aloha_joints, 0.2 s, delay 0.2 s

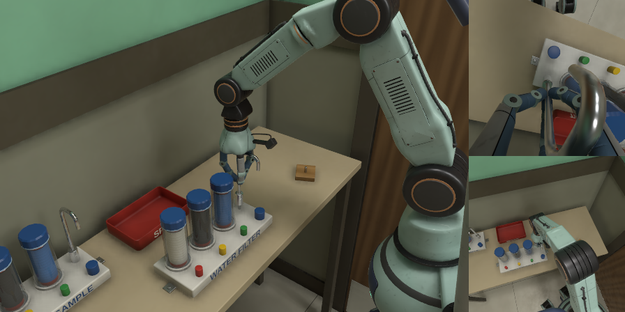R joints 10 15 109 3 49 -69, 418 -68 954, -4 2 -100, 53 85 0, 3, tips 0 -9 147, 10 6 147, -8 5 146. Torso joints 243. Base. Camera 125 817 1619, 27 -80 -54, -95 -31 -2
[0.166, 0.261, 1.899, 0.055, 0.864, -1.211, 0.02, 0.000, -0.009, 0.147, 0.010, 0.006, 0.147, -0.008, 0.005, 0.146, 0.243, 0.000, 0.000, 0.000]

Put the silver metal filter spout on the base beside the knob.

[0.165, 0.270, 1.902, 0.055, 0.850, -1.211, 0.00, 0.001, 0.003, 0.141, -0.007, -0.005, 0.136, 0.005, -0.001, 0.138, 0.243, 0.000, 0.000, 0.000]
